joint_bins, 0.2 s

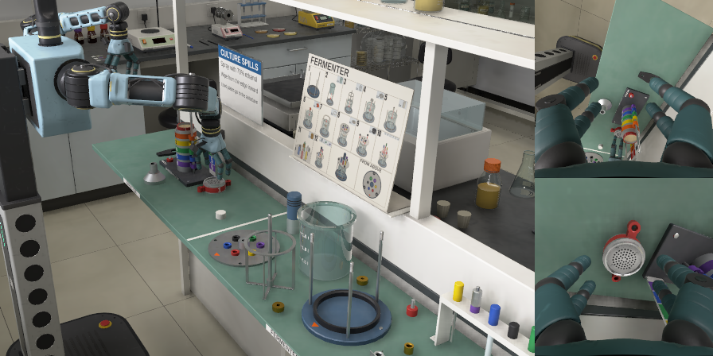R joints 88 34 -114 93 -94 56 133, 493 -111 79, 8 14 -99, -31 94 11, 78, tips 19 -47 131, 19 47 131, -19 47 131, -19 -47 131. L joints 112 85 -95 127 -79 102 63, 359 326 310, 0 0 -100, 94 35 0, 60, tips 19 38 131, 19 -38 131, -19 -38 131, -19 38 131. Torso joints 758. Base. Camera -364 -1909 925, 46 79 -41, 86 -51 0

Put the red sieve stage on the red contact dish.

128 128 128 128 128 128 128 178 128 128 128 128 128 128 128 128 128 128 128 128 128 128 128 128 128 128 128 138 128 128 128 128 128 128 128 128 128 128 128 128 128 128 128 128
